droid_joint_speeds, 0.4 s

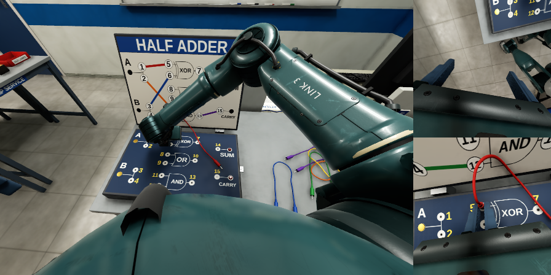R joints 98 -2 -128 87 -117 65 -60, 530 -4 66, 56 -17 -81, -29 -96 0, 10. L joints -27 110 39 123 111 -88 -4, 349 321 275, 1 -1 -100, -74 -68 0, 110. Torso joints 410. Base. Head -17 50. Camera 103 -23 533, 61 -19 -77, -30 -95 0

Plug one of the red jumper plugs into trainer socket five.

[-0.02, 0.00, 0.00, -0.02, -0.01, 0.00, -0.01, 0.73, -0.01, 0.00, 0.00, 0.00, -0.01, 0.01, 0.00, 0.00, 0.002, 0.000, 0.000, 0.000, 0.00, 0.00]
